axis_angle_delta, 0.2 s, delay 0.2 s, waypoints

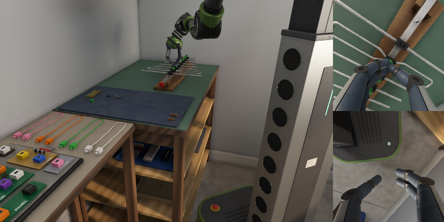R 103 -221 554, 12 0 -99, 99 0 12, 30, tips 0 -24 146, 12 23 147, -12 23 147. L 639 166 895, 0 0 -100, 20 98 0, 0, tips 0 4 145, 12 -6 146, -12 -5 147. Base. Camera -659 724 1260, 84 -33 -42, -37 -93 0

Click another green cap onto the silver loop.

right position: 0.0 0.0 0.0; gripper: 3.0; thumb: 0.0 0.0 0.1
left position: 0.0 0.0 -1.1; rotation: -1.00 0.05 0.00 0.7; thumb: 0.0 -0.6 -0.3; index: 0.0 0.3 -0.1; middle: 0.0 0.5 -0.2
base: 0.0 0.0 0.0
